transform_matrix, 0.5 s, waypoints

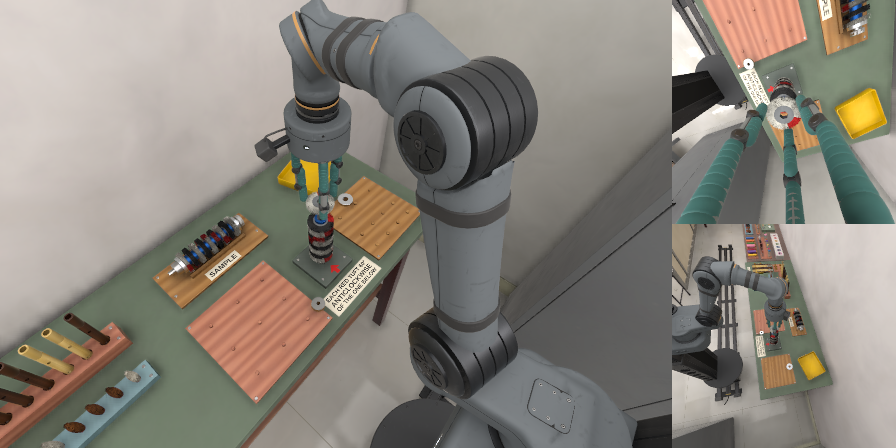R 548 -82 224, 0 0 -100, 93 37 0, 52. Base. Camera 252 240 726, 37 -47 -80, -77 -64 2
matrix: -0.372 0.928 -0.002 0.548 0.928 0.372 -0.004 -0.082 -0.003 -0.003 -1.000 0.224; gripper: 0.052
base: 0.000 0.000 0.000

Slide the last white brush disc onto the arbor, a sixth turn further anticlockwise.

matrix: -0.414 0.910 -0.009 0.548 0.910 0.414 -0.007 -0.082 -0.003 -0.011 -1.000 0.207; gripper: 0.047
